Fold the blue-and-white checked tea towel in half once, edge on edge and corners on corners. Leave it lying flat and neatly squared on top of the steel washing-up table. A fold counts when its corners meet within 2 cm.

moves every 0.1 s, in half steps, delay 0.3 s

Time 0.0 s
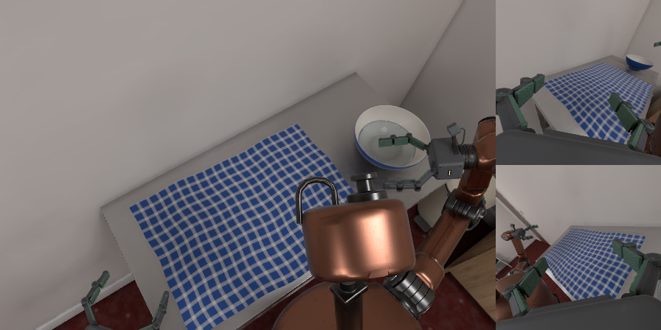C561 R591702365406533510518521596138e677765358 L438718291525529592595511471138e423778194

hold
R501496497 L501496497
R501490497e503490497 L501490497e502490495
R503480497e504480494 L503478497e505478491
R502468495e506468489 L503466497e507464486
R504456494e509458486 L502456495501500502500e509452484
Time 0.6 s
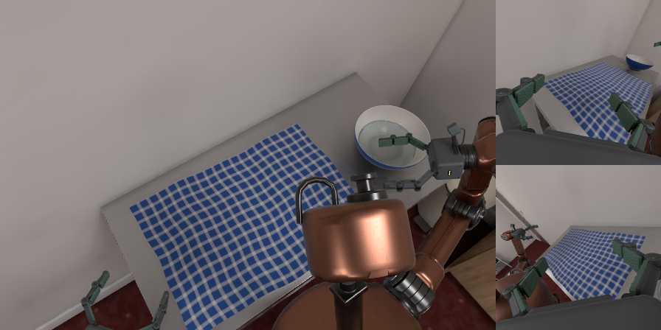C561 R591702365406533510518521596138e677764358 L438718291525529592595511471138e423778194

R503446497503500501500e512446482 L501448497e510442481
R503436497e514436481 L501438497e510432481
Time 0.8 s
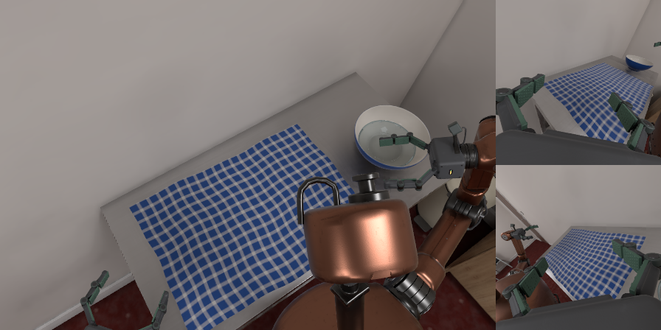C561 R591701364406533510517521596138e677763357 L438716291525529592595511471138e423776194

R501428497e515426479 L503426497e508422482
R501428497e515426479 L503426497e510422481
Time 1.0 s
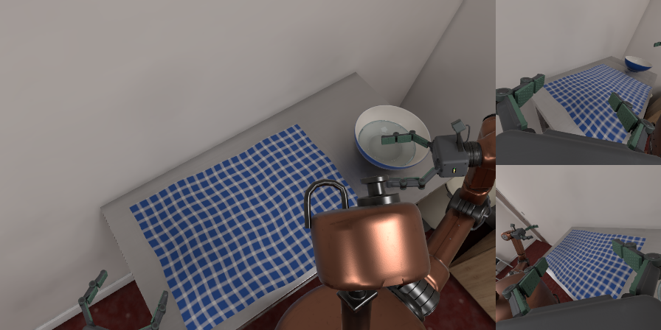C561 R591697364406532510517521596138e677760356 L438712291525529592595511471138e423773193

R502432499e513428480 L501430497e510424481
R502436499e513434480 L500436500e512430482
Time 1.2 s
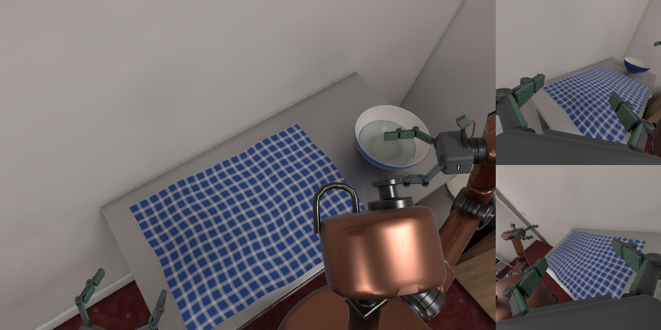C561 R591693364406532510517521596138e678756355 L438709291525529592595511471138e424768191

R502436499e513432480 L500436500e510430483
R500436500e513432480 L500436500502500499500e510430483
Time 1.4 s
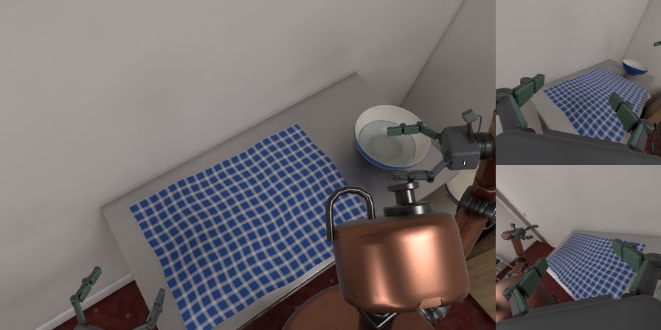C561 R592686363406532510517520596138e680749353 L439701290525529592595511471138e425761190

R500440500e512436482 L499440498e510434483
R500444500e510440483 L499444498e509438486
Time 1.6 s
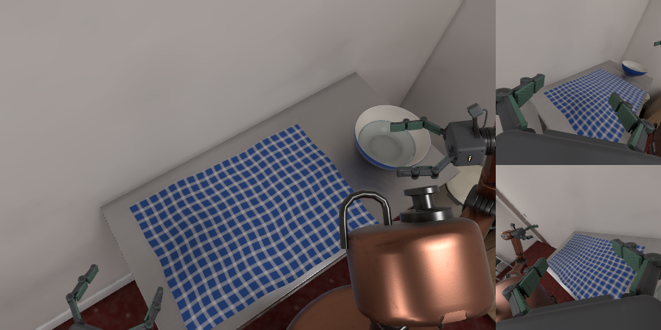C561 R592681363406532510517520596138e681744352 L439696290525529592595511471138e425756189

R500446500e509442484 L500446500e510440487
R499442498e510438483 L500442500e510436487
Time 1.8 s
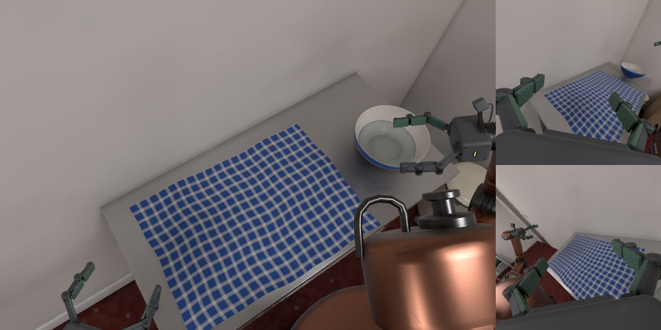C561 R592676363406532510517520596138e682738350 L439691290525528593595511471138e426750188

R501442497e510438483 L502442499e510434487
R502444499e510438483 L500444500e510436487
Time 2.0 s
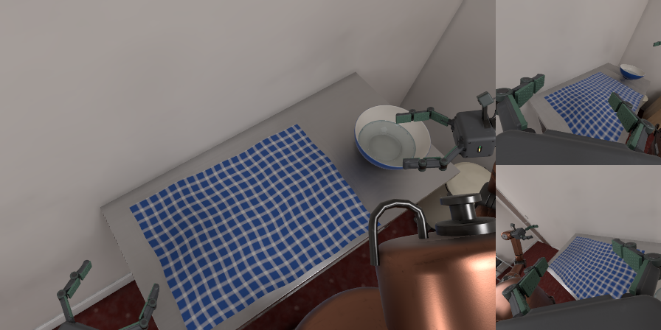C561 R592672364406532510517521596138e683734349 L438687290525528593595511471138e427745186

R501442502e510438483 L500444500e508434488
R501442502e509438486 L500444500e508436488
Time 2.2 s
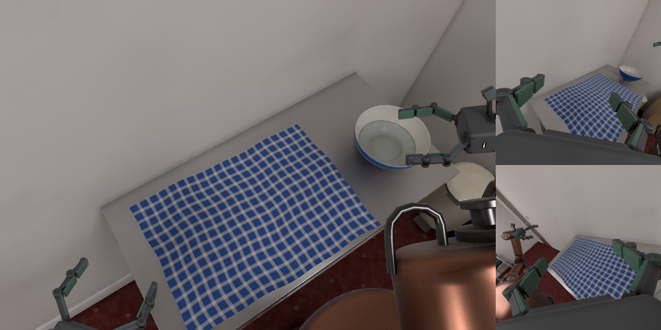C561 R592669364406532510517521596138e683729348 L438684290525528593595511471138e428740185

R500444500e509438486 L500444500e508436488
R499446498e509440486 L500446500e508438488
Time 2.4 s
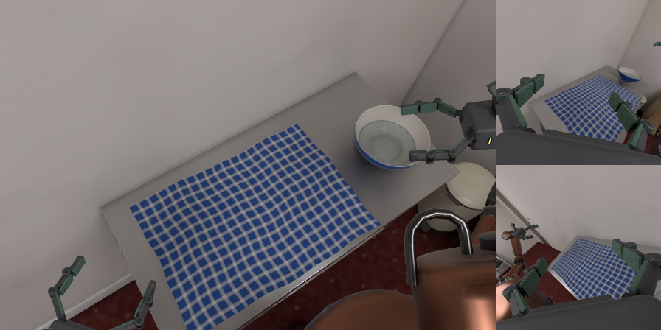C561 R592663363406532510517520596138e684724346 L439678290525528593595511471138e428735184

R498446501e509440486 L500444500e506436489
R498450501e507444486 L500450500e507440491
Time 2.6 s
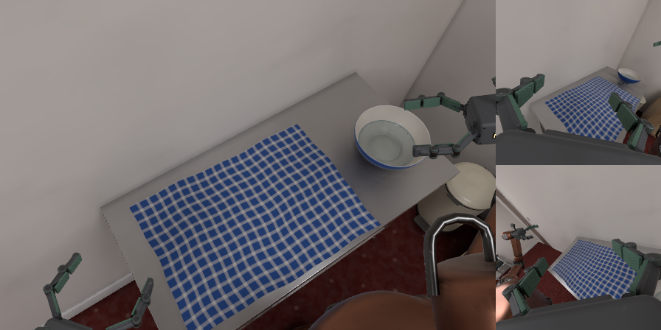C561 R592660364406532510517521596138e685719345 L438675290525528593595511471138e429730183

R501448502e507442486 L500448500e507440491
R501446502e507442486 L498448501e507438491
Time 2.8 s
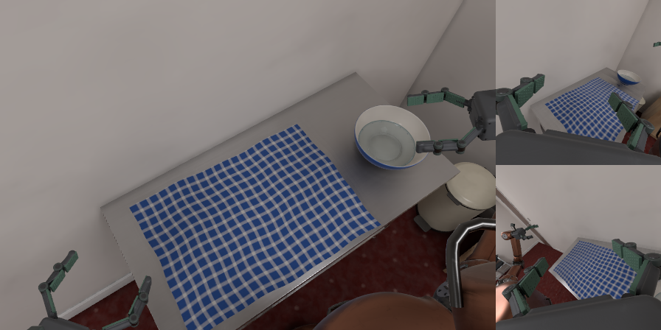C561 R592654363406532510517520596138e686714344 L438670291525528593595511471138e430725183

R501446502e507440486 L498446501e507436491
R500444500e507436486 L500444500e507434491
